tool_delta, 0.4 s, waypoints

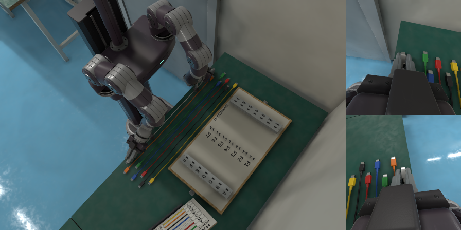R -355 1285 368, -53 60 -60, -76 -1 65, 15. L 92 1286 877, 53 60 60, 75 1 -66, 15. Base. Camera 1305, -9 90 42, 99 10 0

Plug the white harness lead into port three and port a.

R593469387500500500485 L602529399500500500485 B500500500
